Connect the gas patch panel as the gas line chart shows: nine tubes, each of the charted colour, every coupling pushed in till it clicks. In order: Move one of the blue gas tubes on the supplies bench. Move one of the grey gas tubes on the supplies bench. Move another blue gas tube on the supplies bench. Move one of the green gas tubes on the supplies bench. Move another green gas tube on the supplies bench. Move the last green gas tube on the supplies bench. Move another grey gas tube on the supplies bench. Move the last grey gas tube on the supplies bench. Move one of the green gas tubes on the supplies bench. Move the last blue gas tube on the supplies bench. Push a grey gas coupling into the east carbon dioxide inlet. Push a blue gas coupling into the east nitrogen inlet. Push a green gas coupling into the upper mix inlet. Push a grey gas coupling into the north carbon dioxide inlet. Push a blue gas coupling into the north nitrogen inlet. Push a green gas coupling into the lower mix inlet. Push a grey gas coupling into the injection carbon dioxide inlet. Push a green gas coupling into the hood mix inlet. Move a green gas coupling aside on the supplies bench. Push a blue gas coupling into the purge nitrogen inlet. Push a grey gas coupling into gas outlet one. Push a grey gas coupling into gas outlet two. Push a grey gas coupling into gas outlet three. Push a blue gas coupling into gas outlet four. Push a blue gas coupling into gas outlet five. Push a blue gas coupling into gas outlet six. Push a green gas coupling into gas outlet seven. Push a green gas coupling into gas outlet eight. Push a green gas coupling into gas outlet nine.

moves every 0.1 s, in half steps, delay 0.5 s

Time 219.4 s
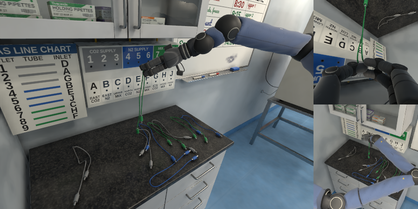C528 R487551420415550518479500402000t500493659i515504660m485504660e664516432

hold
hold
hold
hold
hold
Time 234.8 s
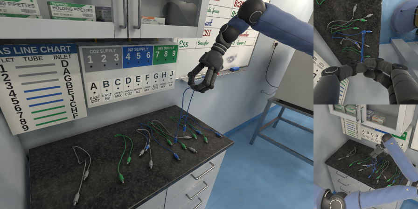C528 R543564413456587479543500410000t500492659i515504660m485505660e687516426

hold
R499496496
hold
hold
hold
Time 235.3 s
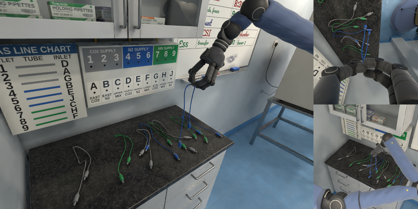C528 R543562413455587479543500410000t500492659i515504660m485505660e688515426

hold
hold
hold
hold
hold
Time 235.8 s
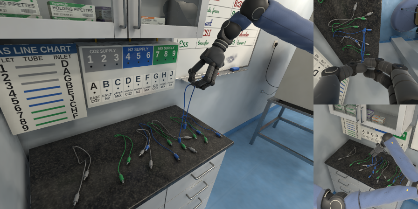C528 R543562413455587479543500410000t500492659i515504660m485505660e687515426

hold
hold
hold
hold
hold
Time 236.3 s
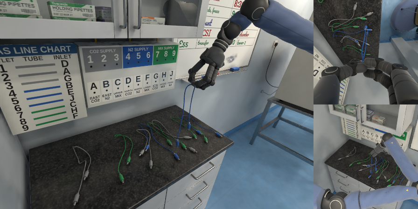C528 R543562413455587479543500410000t500492659i515504660m485505660e687515426

hold
hold
hold
hold
hold
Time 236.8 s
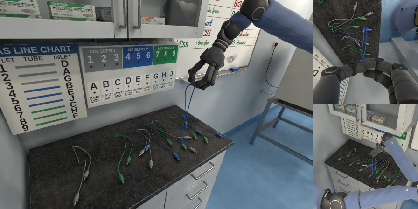C528 R543562413455587479543500410000t500492659i515504660m485505660e687515426

hold
hold
hold
hold
hold
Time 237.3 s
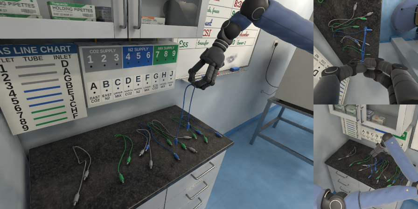C528 R543562413455587479543500410000t500492659i515504660m485505660e687515426

hold
hold
hold
hold
hold
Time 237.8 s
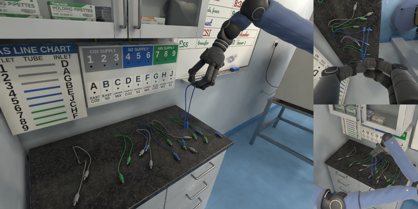C528 R543562413455587479543500410000t500492659i515504660m485505660e687515426

hold
hold
hold
hold
hold
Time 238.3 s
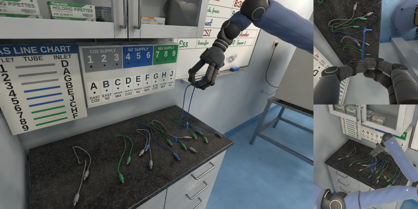C528 R543562413455587479543500410000t500492659i515504660m485505660e687515426

hold
hold
hold
hold
hold
